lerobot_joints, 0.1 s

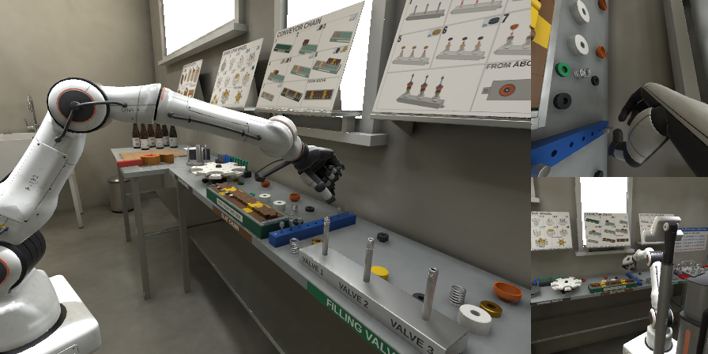R joints 31 26 80 35 30 -111, 773 -375 88, 37 -56 -75, 87 48 8, 9, tips 24 45 155, 25 88 157, 9 62 105, -14 57 94, -30 56 84. Torso joints 267. Base. Camera 22 -755 364, 73 64 -25, 66 -75 1
{"j1.pos": 31.5, "j2.pos": 25.6, "j3.pos": 79.8, "j4.pos": 35.1, "j5.pos": 30.0, "j6.pos": -111.5, "grip.pos": 6, "thumb_x.pos": 24.3, "thumb_y.pos": 44.8, "thumb_z.pos": 154.5, "index_x.pos": 25.2, "index_y.pos": 87.6, "index_z.pos": 156.6, "middle_x.pos": 9.2, "middle_y.pos": 61.6, "middle_z.pos": 105.0, "ring_x.pos": -14.0, "ring_y.pos": 56.9, "ring_z.pos": 93.6, "little_x.pos": -29.9, "little_y.pos": 55.8, "little_z.pos": 84.3, "t1.pos": 266.9, "forward.pos": 0.0, "left.pos": 0.0, "turn_left.pos": 0.0}

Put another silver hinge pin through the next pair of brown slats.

{"j1.pos": 33.1, "j2.pos": 29.1, "j3.pos": 77.7, "j4.pos": 44.7, "j5.pos": 30.6, "j6.pos": -124.6, "grip.pos": 6, "thumb_x.pos": 24.3, "thumb_y.pos": 45.0, "thumb_z.pos": 153.8, "index_x.pos": 25.2, "index_y.pos": 87.6, "index_z.pos": 156.6, "middle_x.pos": 9.2, "middle_y.pos": 61.7, "middle_z.pos": 105.3, "ring_x.pos": -14.0, "ring_y.pos": 56.9, "ring_z.pos": 93.5, "little_x.pos": -29.5, "little_y.pos": 55.8, "little_z.pos": 84.4, "t1.pos": 266.9, "forward.pos": 0.0, "left.pos": -0.1, "turn_left.pos": 0.0}
